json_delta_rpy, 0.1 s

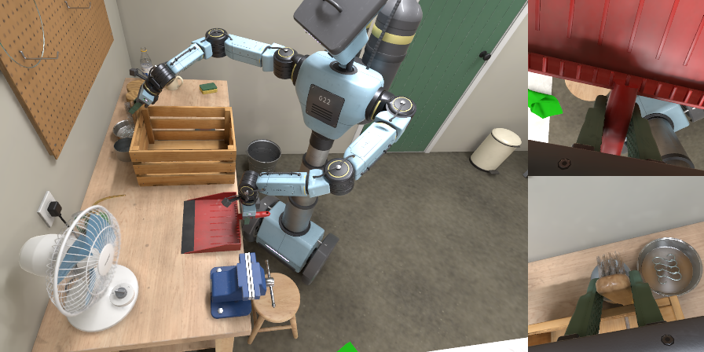R 472 -666 1088, 47 -49 -73, -71 -70 1, 30. L 464 -42 879, 0 0 -100, -71 -71 0, 22. Camera 1022 336 1851, -59 -35 -73, -60 79 11

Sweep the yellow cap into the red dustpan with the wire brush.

{"right": {"position": {"x": 1.3, "y": 1.8, "z": -0.2}, "grip": 0.00}, "left": {"grip": 0.00}}
